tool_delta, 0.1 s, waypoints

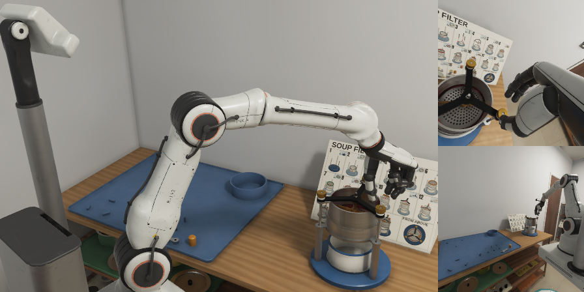R 429 724 1189, 0 100 0, 90 0 44, 43, tips 21 34 177, 33 98 178, 9 99 178, -14 57 94, -30 56 85. Base. Camera 1036, -2 42 91, 100 4 0

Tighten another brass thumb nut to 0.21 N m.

R507503490500500503501t500499500i500501500m500500500r500500500l500500499 B500499500
